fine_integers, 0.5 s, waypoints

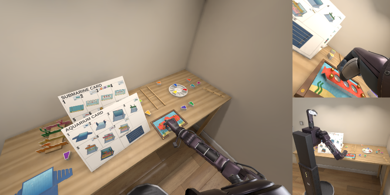R 476 -223 60, 52 26 -82, 78 24 57, 0, tips 22 41 70, 14 43 105, 5 37 65, -8 34 61, -20 32 57. Base. Camera 129 -20 724, 68 -14 -71, -21 -98 0
47622,-22315,6014,16035,22370,7771,0,2159,4091,6980,1422,4275,10531,521,3719,6481,-827,3371,6124,-1972,3241,5653,0,0,0

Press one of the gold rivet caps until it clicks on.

47624,-22418,4204,16035,22371,7772,0,1829,3804,6842,1460,3998,10460,504,3665,6259,-827,3371,5624,-1892,3249,4968,-42,57,3
